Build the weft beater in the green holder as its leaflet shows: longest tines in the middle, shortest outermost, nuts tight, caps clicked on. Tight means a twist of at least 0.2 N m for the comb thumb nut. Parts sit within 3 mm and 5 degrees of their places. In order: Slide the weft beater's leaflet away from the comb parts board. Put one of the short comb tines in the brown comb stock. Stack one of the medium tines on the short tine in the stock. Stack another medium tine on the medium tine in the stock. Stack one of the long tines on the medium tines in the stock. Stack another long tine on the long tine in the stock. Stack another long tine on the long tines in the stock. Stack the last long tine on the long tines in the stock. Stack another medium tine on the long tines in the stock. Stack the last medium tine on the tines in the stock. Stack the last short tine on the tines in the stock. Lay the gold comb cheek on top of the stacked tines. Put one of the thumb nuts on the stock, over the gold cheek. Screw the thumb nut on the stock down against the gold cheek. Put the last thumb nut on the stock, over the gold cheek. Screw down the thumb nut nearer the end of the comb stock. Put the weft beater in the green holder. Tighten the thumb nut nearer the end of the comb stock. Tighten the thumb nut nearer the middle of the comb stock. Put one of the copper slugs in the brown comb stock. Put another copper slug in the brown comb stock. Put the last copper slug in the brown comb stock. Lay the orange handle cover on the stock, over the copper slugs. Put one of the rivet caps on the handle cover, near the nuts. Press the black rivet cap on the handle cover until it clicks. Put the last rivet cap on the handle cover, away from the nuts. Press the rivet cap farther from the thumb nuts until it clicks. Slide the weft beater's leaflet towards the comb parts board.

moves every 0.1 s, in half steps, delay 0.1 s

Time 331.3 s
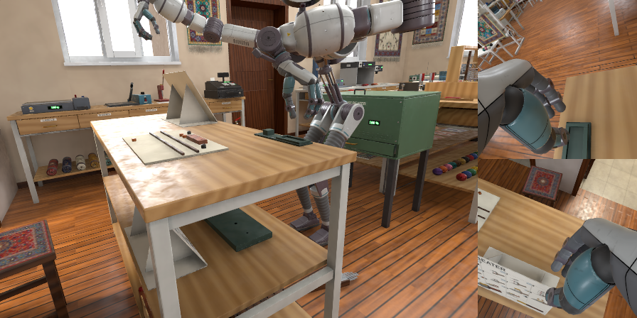C517 R388437653554584503426550456030t521533653i530583654m506583654e468428709 L549531464499600497414501551028t522466653i534418655m509418654e636459477

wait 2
Lt500503501i500496501m500502499
Lt499515502i497483503m498514489
Lt500530502i497467502m498523469
Lt501535499i494463497m499521454
Lt501532496i491472494m501511456
Lm501504473
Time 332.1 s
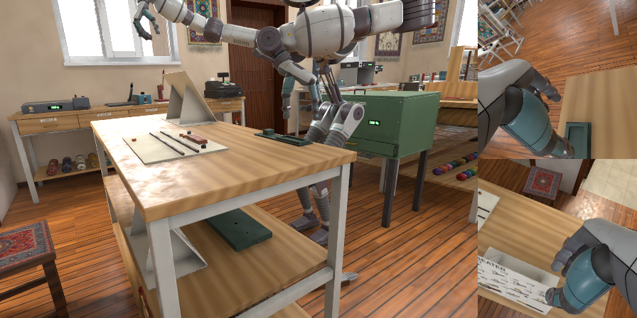C517 R388437653554584503426550456030t521533653i530583654m506583654e468428709 L549531464499600497414501551061t521494656i530385657m507442621e636459477

Li495495498
Lm501501496
hold
R509500504500500502500 L506500499500504500500t500497501i500504501m500500499
R525500513501500504500e509508557 L518498498502510500500
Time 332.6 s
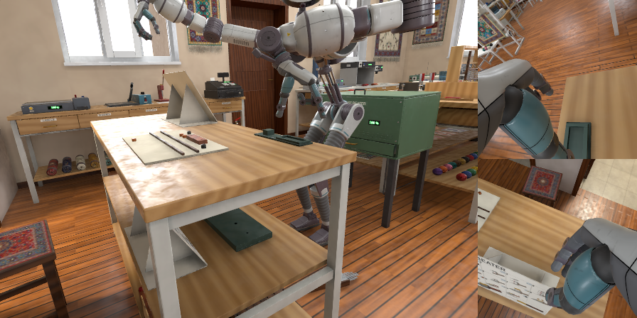C517 R388437653554584503426550456030t521533653i530583654m506583654e468428709 L549531464499600497414501551085t522513652i522371653m509446593e636459477

R547500529500502508500e516516599 L537496501502520500500
R570496543498502513500 L555492501500530500500
R584498551499504515500 L569490500500536500500
R587496550499504515500 L573490500502538500500
R587500546499502515500 L573492498502540500500
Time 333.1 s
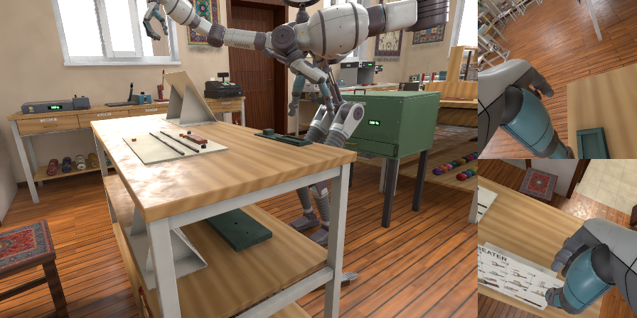C517 R398437659548588504422545456030t521533653i530583654m506583654e472433733 L557530464499600498424501565080t522510653i522374654m508446593e651458479

R584502544498502513500 L573494496502540500500
R583504547498502513500 L571494498502540500500
R583504549498502513500 L571494500502540500500e609494546
R583510549501502514500e559516590 L569500500500540500500e609496554
R583516549501502514500 L566508501500538500500e603494557
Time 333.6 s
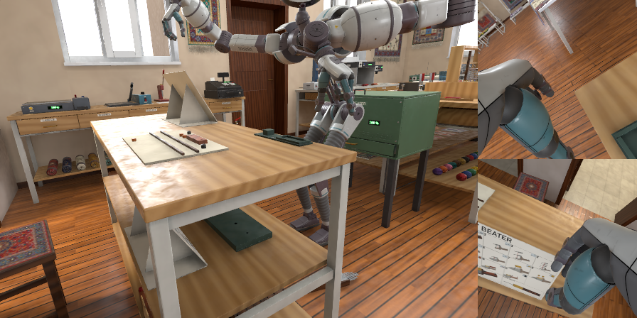C517 R421438672534594502415532458030t521533653i530583654m506583654e484440759 L577528464500600500455500589080t522510653i522374654m508446593e679455489

R583520549498502513500 L560520504500538502500e596494560
R581528547498500513500 L556532507502540500500e587488560
R576530546498500513500 L551542512500540500500e579486560
R574534546498502513500 L548552515500540502500e569480558
R573540547500502512500 L544566516500540502500e557484552
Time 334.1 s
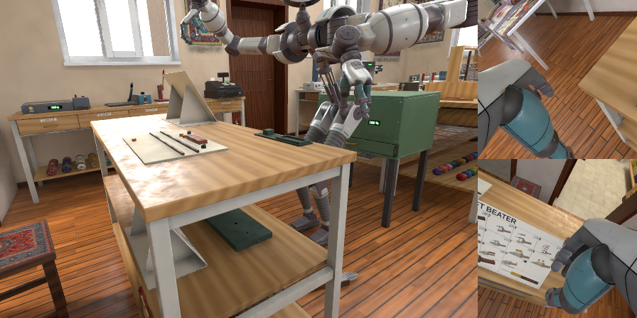C517 R441444684521598501411519459030t521533653i530583654m506583654e502445781 L593534465501600500489500599080t522510653i522374654m508446593e702453504

R573542547500500512500 L540576518500540502500e545482544
R572542545498500513500 L537586521500538502500e533486534
R572544543498500513500 L533592524500538502500e523486524
R568542544498500513500 L530596527500540502500e513496516
R563540540500500512500 L531600533502540502500e508498509
